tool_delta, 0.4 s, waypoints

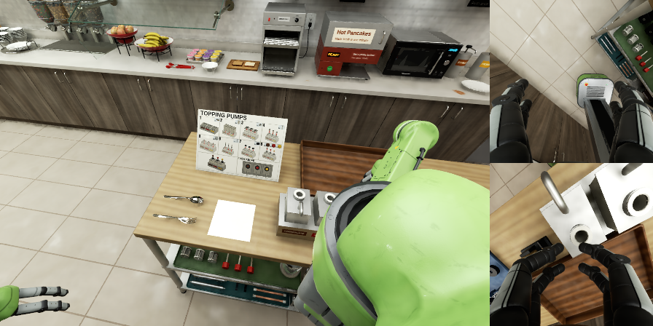R 454 600 452, 1 100 0, -79 1 62, 22, tips 19 -19 147, 18 19 146, -18 19 147, -18 -19 146. L -506 617 92, 0 100 0, 82 0 57, 126, tips 18 74 147, 18 -74 147, -18 -74 147, -18 74 147. Base. Head -35 45. Camera 803, 1 71 71, 100 -1 0

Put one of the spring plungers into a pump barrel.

R497494502499500500499t500500500i500500500m500500500r500500500 L495505496501500500500 B437438499
